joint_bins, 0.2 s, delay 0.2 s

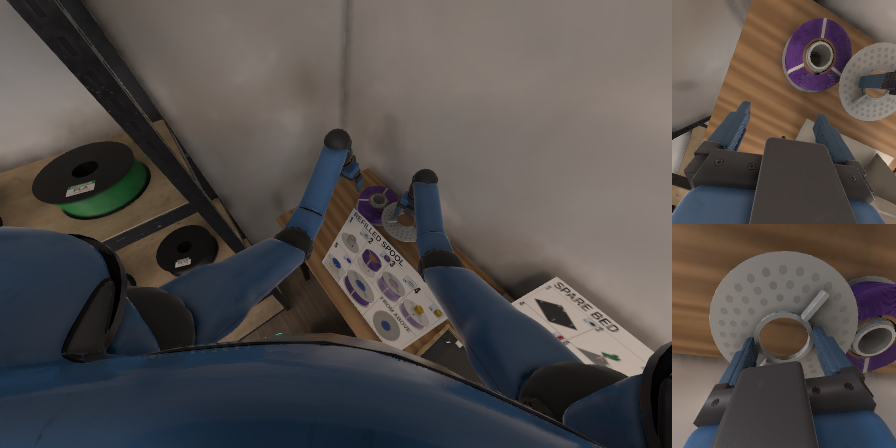R joints -2 38 54 0 -91 -151, 648 -194 962, 0 0 -100, 44 90 0, 80. L joints -13 39 75 5 -97 -15, 686 59 1099, 26 -15 -95, -49 -87 0, 92. Torso joints 817. Base. Camera 97 11 1729, 53 9 -85, 16 -99 0

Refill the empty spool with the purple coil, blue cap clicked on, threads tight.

128 127 131 128 127 128 174 128 127 130 128 127 128 249 128 149 149 127
